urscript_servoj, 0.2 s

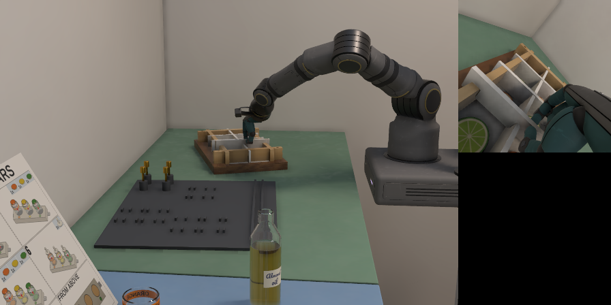R joints -43 56 -66 106 26 24 52, 519 -167 899, 10 -7 -99, 31 -95 10, 0, tips 15 30 90, 16 45 92, 5 38 54. Torso joints 551. Base. Camera 368 1724 1370, 11 -96 -25, -99 -11 -1
servoj([-0.7493, 0.9733, -1.1516, 1.8513, 0.4463, 0.4192, 0.9074])
rq_move(255)
set_thumb([0.015, 0.030, 0.090])
set_index([0.016, 0.045, 0.092])
set_middle([0.005, 0.038, 0.054])
set_torso([0.551])
set_base([0.000, 0.000, 0.0000])

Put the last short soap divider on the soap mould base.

servoj([-0.6881, 0.9531, -1.0973, 1.8314, 0.4614, 0.4179, 0.8772])
rq_move(254)
set_thumb([0.016, 0.034, 0.088])
set_index([0.017, 0.042, 0.090])
set_middle([0.005, 0.038, 0.053])
set_base([0.000, 0.000, 0.0001])
